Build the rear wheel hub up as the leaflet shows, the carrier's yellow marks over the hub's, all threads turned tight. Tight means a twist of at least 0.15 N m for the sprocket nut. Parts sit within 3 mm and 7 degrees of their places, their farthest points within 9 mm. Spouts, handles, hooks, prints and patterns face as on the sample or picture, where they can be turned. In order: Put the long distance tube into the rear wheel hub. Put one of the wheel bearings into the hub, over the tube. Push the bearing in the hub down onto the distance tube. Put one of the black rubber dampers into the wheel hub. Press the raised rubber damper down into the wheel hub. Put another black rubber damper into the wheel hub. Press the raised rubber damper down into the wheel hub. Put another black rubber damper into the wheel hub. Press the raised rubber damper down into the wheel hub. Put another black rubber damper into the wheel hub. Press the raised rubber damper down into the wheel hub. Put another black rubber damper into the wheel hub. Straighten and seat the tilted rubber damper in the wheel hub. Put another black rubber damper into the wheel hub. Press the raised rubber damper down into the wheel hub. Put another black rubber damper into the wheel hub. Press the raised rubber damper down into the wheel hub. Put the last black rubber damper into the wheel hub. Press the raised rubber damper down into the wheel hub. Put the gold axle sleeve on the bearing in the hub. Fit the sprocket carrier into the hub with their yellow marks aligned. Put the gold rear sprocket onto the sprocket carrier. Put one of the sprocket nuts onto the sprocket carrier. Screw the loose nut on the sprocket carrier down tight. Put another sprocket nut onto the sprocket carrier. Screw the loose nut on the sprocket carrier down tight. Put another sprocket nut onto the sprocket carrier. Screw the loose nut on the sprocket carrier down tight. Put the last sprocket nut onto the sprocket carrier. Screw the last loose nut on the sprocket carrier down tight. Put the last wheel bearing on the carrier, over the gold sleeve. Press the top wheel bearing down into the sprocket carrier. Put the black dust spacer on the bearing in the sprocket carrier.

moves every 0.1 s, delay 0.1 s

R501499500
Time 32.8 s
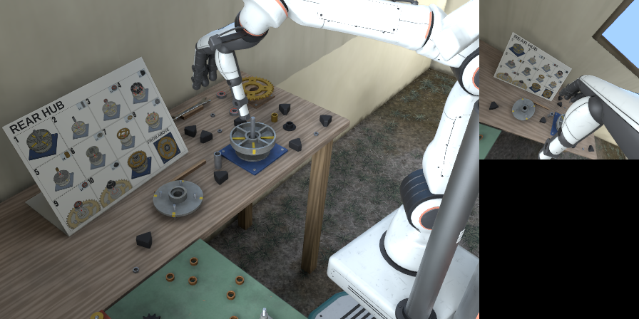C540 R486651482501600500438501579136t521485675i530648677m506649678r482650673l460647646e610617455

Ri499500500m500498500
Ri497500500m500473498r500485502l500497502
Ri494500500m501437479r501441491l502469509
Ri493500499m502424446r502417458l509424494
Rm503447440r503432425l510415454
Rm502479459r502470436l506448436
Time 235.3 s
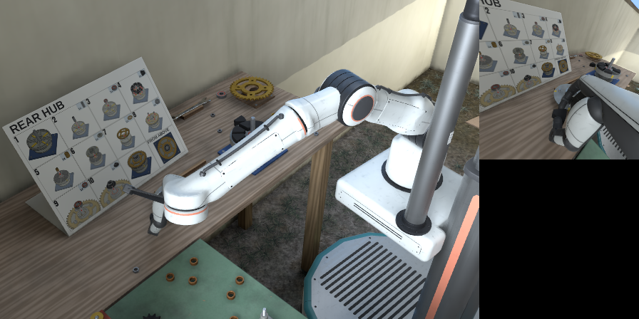C540 R448729469459590512523497597011t524544654i525588656m509564589r485561579l469559572e558645481

R535490537501516499500
R536490537501516499500
R536491538501516499500
R536492538501516499500
R536492538501517499500
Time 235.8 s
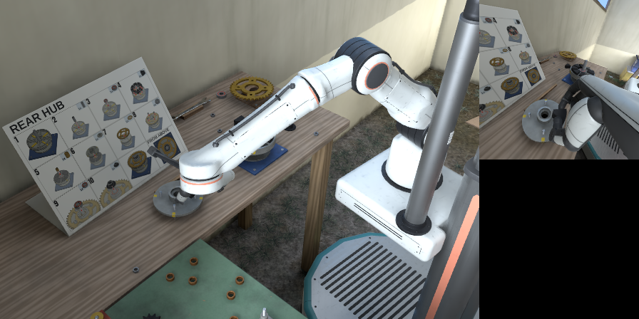C540 R467724489464590523549497587011t524544654i525588656m509564589r485561579l469559572e566632490

R535492537500517498500
R535492537500516498500
R535492537501516499500
R535492537501516499500
R535492538501516499500
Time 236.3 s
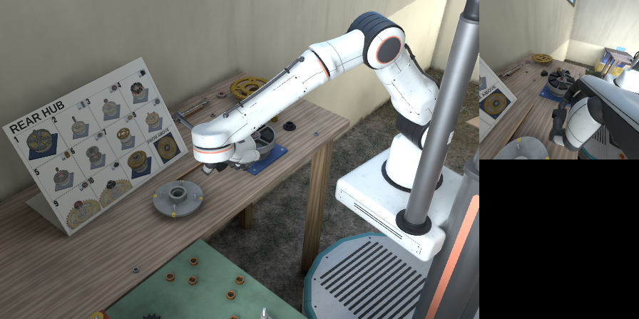C540 R484720508471590531570497572011t524544654i525588656m509564589r485561579l469559572e572625498

R535493538501516499500
R534494536500516499500
R532495534500514499500
R528497530501512499500
R523500524501511499500
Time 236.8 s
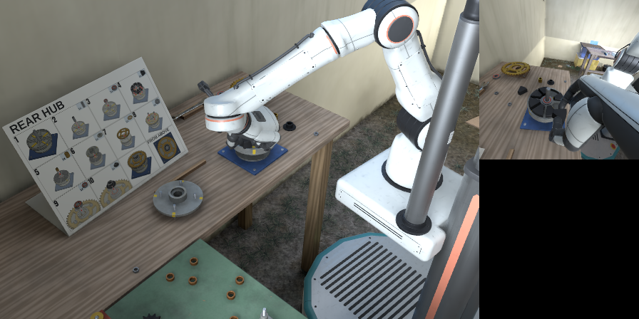C540 R504716529481591538587498549011t524544654i525588656m509564589r485561579l469559572e582617509

R517504517501509499500
R511506512500506499500
R506505507
hold
hold
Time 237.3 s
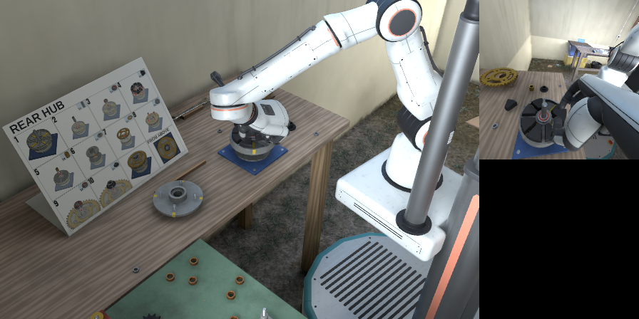C540 R511718536486591540592497539011t524544654i525588656m509564589r485561579l469559572e582617511

hold
R501504500
R501509500
R501510500
R501508500500499500500
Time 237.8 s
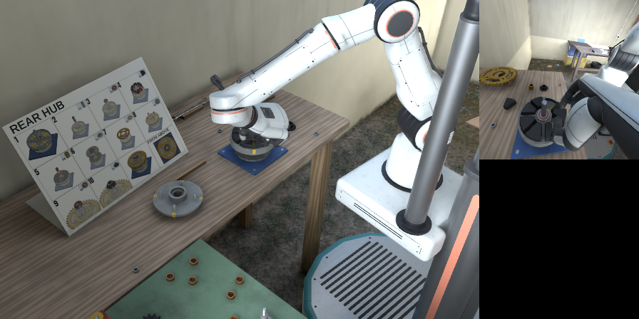C540 R511721536487590540592496538011t524544654i525588656m509564589r485561579l469559572e581618511

R501508500
R501507500t501506498i501495498
Rt500502499i500498499
Rt500499500i500501500
R501501501t500498500i500501500
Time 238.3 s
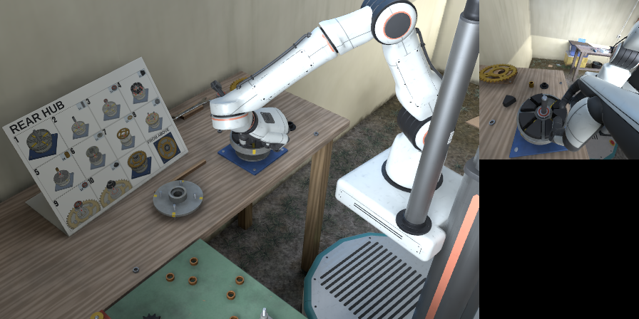C540 R511724536487591540592496539011t525544654i525589657m509564589r485561579l469559572e580618510

Rt500497501i500502500
hold
hold
hold
R500496501496500497500t499497501
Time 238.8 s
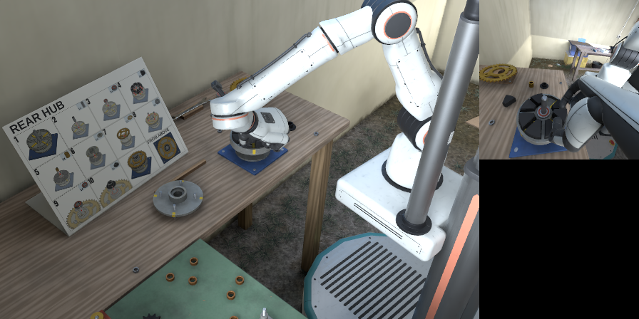C540 R511724536486591540592496539013t525543654i525591656m509564589r485561579l469559572e580618511

R499492502492501494500t500499501i500498500m500498517r501496515l501496513
R498491503490502493500i500495500
R499493503490502493500r500498511
R499494502490501492500t500501500i500499500
R500495500489501492500t500509497i501493497m500500498r500500498l501500499
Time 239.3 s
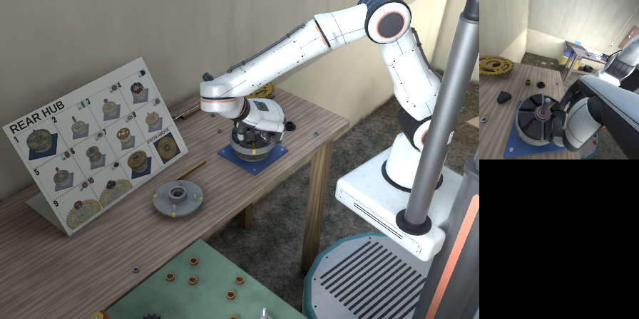C540 R511720536500597523592491538011t525542655i525587657m509562605r486557594l469555585e577620514

R500496499489502493500t502518493i503485492m500499495r500500496l501501496
R500497499490502493500t500503501i501496501m500500501r500500501l501500500
R501499499t499499503i499500504r500500502
R501500500499500499500t499496504i499502505
R502504499t500502501i500499501
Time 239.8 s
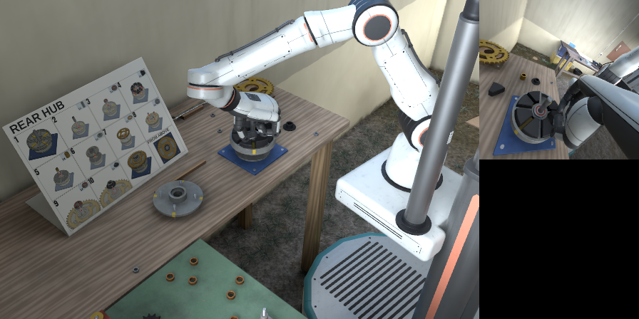C540 R511720534510599510592487538000t524551655i526580657m509561605r486557594l470555584e573622516

R501508500500500500500t500504498i501495497m499501499
R501510500t501512495i502488494m500500496r500500496l500501497
R501511500t502515493i503485492m500499495l501500496
R502513500t502512495i502490495m500500495r500500496l501501496
R503514500t501507498i501495498m500500495r500500496l501501496
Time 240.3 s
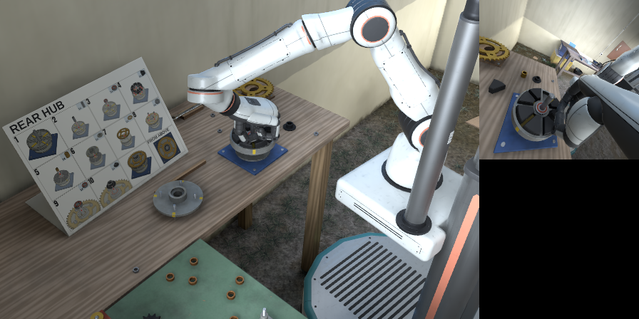C540 R511723534509599510592487537000t525557651i528573652m509561601r486557590l470556581e571623516

R504515501499500501500t501505499i500497500m500500496r500500496
R504515502498500503500m500500496r500501496l500501497
R505515502497500504500t500504500m500500496r500501496l500501497
R504515501497500504500t500505500m500500496r500501496l500501497
R504515500m500500496r499501496l500501497
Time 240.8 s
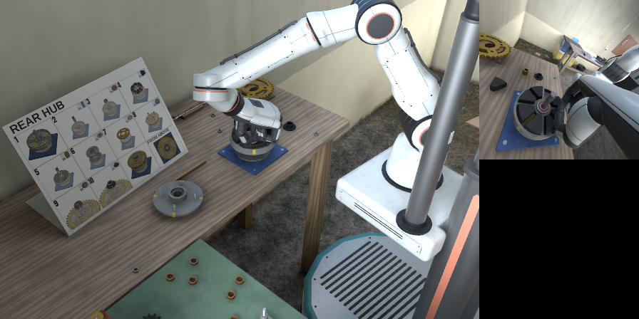C540 R511725534502600508593495537000t525557650i528573651m509561593r486558583l470558575e575620516

Ri500496501m500501497l500501497
Rt501506499m500502498r499502498
Ri500496500m500502498r500502498l500501499
R503512500t501506500
R503506500t500503501i499499502m500500503r500500502l501499502
R504497500t500497503i499506504m500500506r500499506l502497508
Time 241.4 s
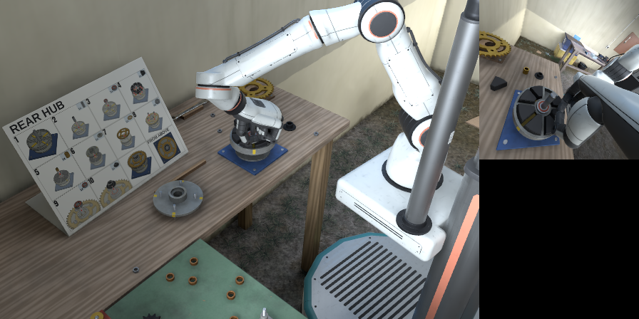C540 R511725534502600507593496538000t525557650i528573651m509564589r486560580l469560572e575620517

R503485501498505499500t499487504i497515505m500497511r500499509l501497510
R502473502497511499500t499484505i497518503m500499512r500499506
R502466506495515499500t500488502l500499505
R504469510494517498500m500500503r500500503
R506474516494518498500t500498499i500501500m499500502r500500503
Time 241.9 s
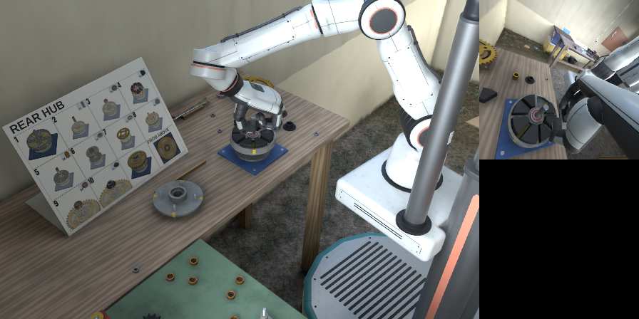C540 R512712536505600499598496518014t524542655i524593657m509562604r486558590l470556584e577619521

R507480522495519499500r500500503
R509489527495519500500r500499502
R511499530494519500500
R511507531494518500500r500499501
R510511531495518501500
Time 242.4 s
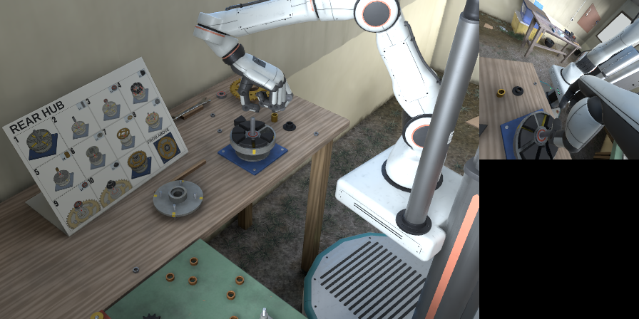C540 R516707548503599488599495487016t524540655i524593657m508562605r486558593l470556585e578619528

R507512530495518502500
R504513529495518502500
R499515527495517502500
R494515526496517503500
R489515524496518504500
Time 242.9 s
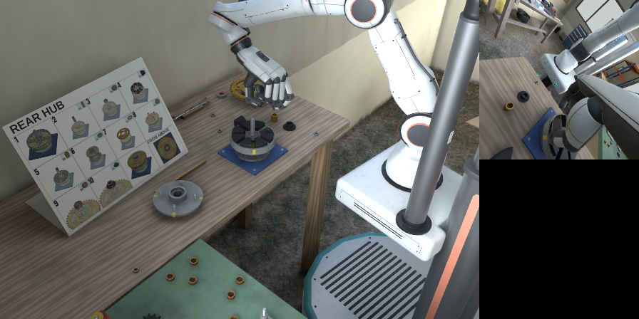C540 R516716565494597478587494452016t524540655i525593657m508562605r486557593l470556585e576624543

R485514521496518504500
R481513517496518505500
R478512514496518505500
R477512513497518506500
R477512512498518506500
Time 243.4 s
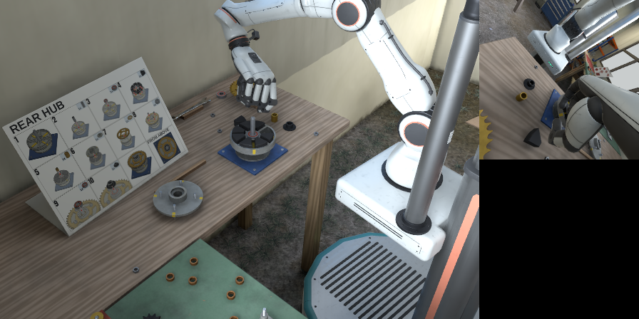C540 R504724574480594474566494425016t524540655i525593657m508562605r486557593l470556585e571632554

R476512510498518507500
R478513509498517507500
R483511507498515506500
R488510505499512505500
R494505502500506504500
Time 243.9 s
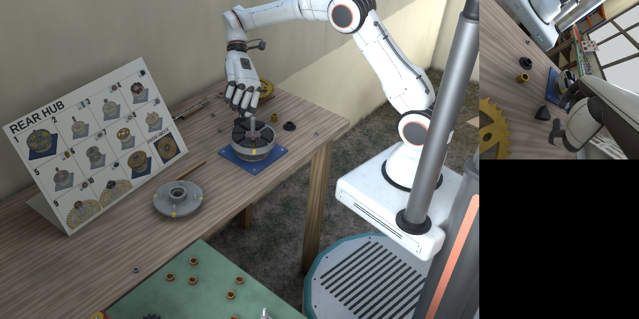C540 R492731579465591479542495409016t524540655i525593657m508562605r486557593l470556585e571635559

hold
hold
hold
hold
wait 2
R501500499
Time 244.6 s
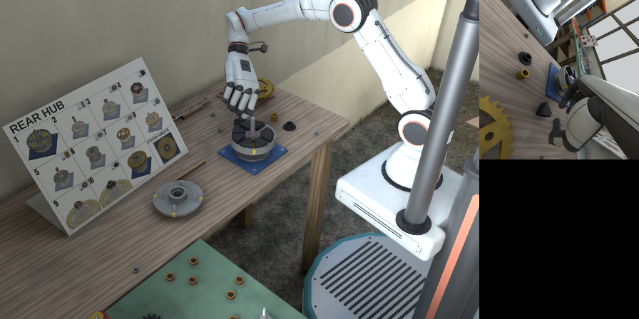C540 R491731579463591479541496409016t524540655i525593657m508562605r486557593l470556585e572635559

hold
R501499499
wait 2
R505505501
R509510503
R509513503
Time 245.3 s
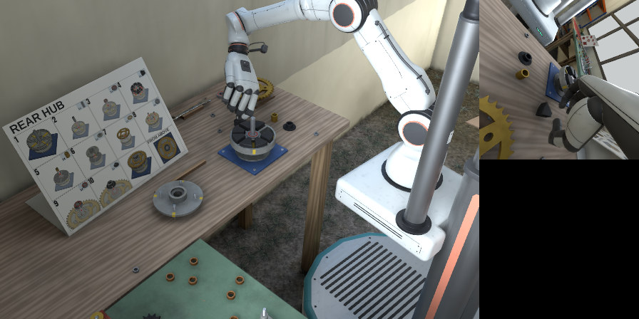C540 R493733579463591479541496409016t524540655i525593657m508562605r486557593l470556585e572635560

R507512502
R505511501
R503508500
R501504500
hold
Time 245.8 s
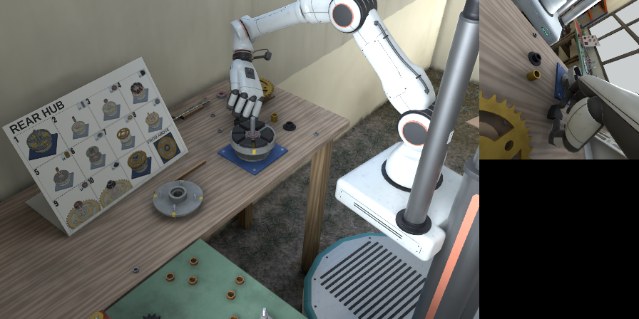C540 R495739580463591479540496409016t524540655i525593657m508562605r486557593l470556585e572636561

hold
Rt500503500i500497500
Rt500505500i500495500
Ri500495500
Rt500499499i500499499
Rt501501499i501497498m500500499r500500499l500500499
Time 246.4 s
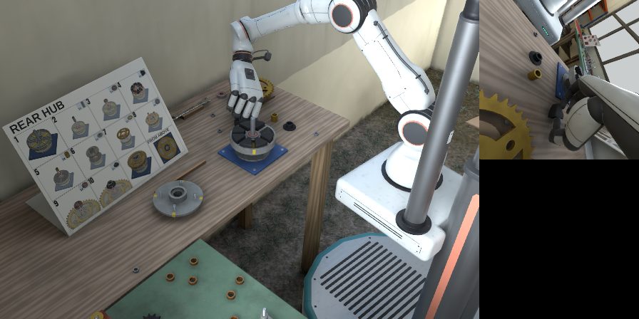C540 R495739580463591479541496409011t524544655i524590657m508561605r486557593l470556585e572636561

Rt501504498i501494497m501500496r500500496l501500496
Rt501507497i501493497m501500495
Rm500500495r500500496l501501496
Rt500507498i501494498m500500495r500500496l501501496
Rm500500496r500500496
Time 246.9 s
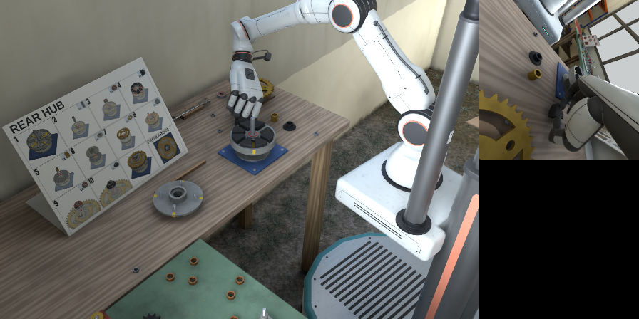C540 R495739580463591479541496409010t525544653i525588656m509561599r486557589l470556580e572636561

Rm500500496r500501496l500501497
R501497500i501493498m500500496r500501496l500501497
R502489499t501507498m500500496r499501496l500501497
R504479497m500501496r499501497l500501497
R511470491
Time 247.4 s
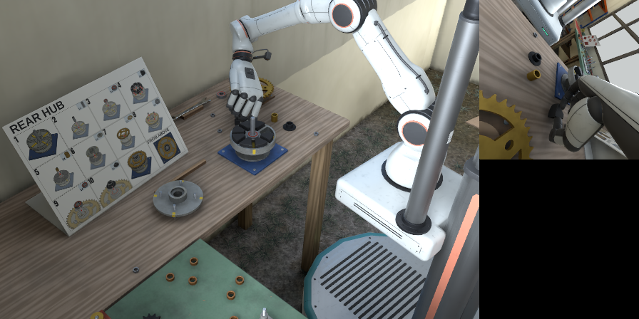C540 R495737580463591479541496409009t524544654i525588656m509562592r486558582l470558575e573634559

R518467483m500502498r500502498l500501498
R524468476
R527470471
R526472466499499500500r499502499
R522473464
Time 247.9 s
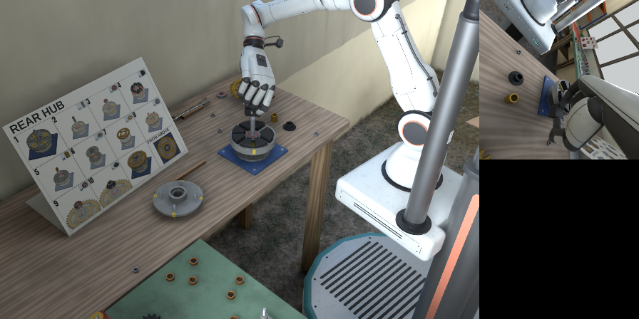C540 R506720569462590480540497409010t524544654i525588656m509564589r486560580l469559572e587619546

R518476463
R514481464
R511495470
R508508478
R504516488498499500500
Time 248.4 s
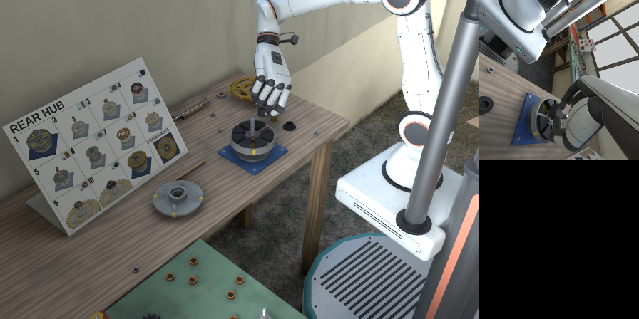C540 R514712551462590480541497409010t524544654i525588656m509564589r485561579l469559572e597613535

R502515495
R502509499
hold
hold
hold
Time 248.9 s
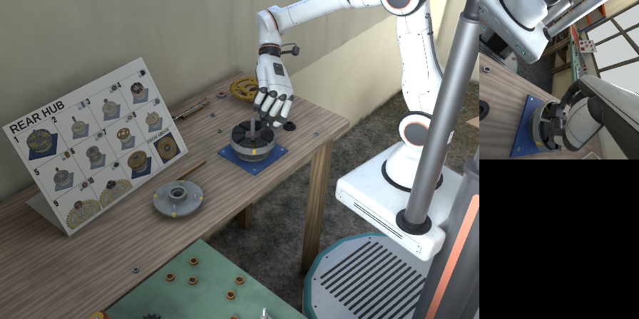C540 R514717549462590478542496409010t524544654i525588656m509564589r485561579l469559572e596613536

hold
R501504500
R501508500
R501509500
R501508500
R501508500
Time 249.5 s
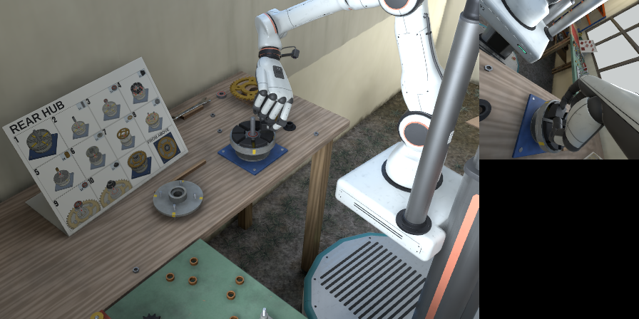C540 R514721549462590478542495409010t524544654i525588656m509564589r485561579l469559572e594614537

R501506500
R501503500
hold
R501501499499500500500
hold
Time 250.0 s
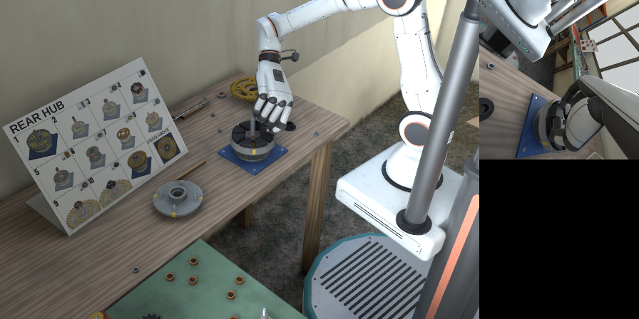C540 R514723549462590479542496409010t524545654i525588656m509564589r485561579l469559572e594614538

hold
R501502500
Rt501505499i501494498
R502502500t500501500i500498500
Rt500499500i500501500
